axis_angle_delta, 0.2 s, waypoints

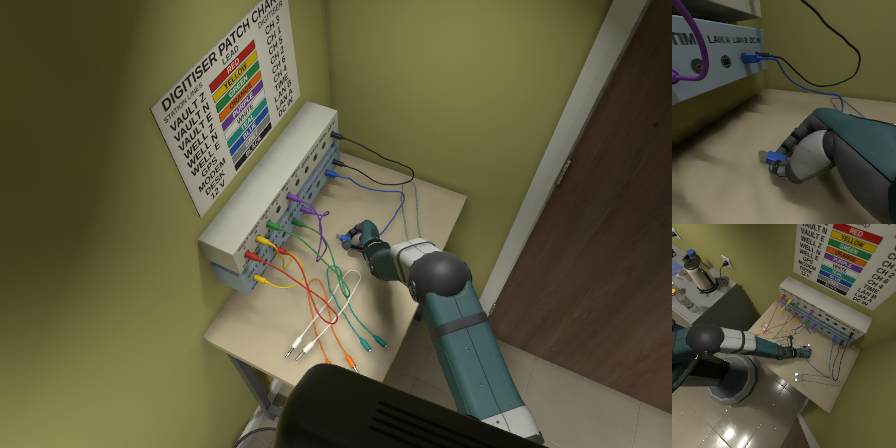R 653 412 865, 12 67 -73, 99 -17 1, 2, tips 15 34 124, 16 58 126, 7 45 63. Base. Camera -62 211 2004, 54 18 -82, 25 -97 -4

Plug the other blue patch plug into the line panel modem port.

position: -0.1 -0.1 -0.4; rotation: 0.88 -0.21 -0.43 10.6; gripper: 0.0; thumb: 0.1 1.1 -0.3; index: 0.2 -1.1 -0.3; middle: 0.0 0.0 0.0
base: 0.0 0.0 0.0
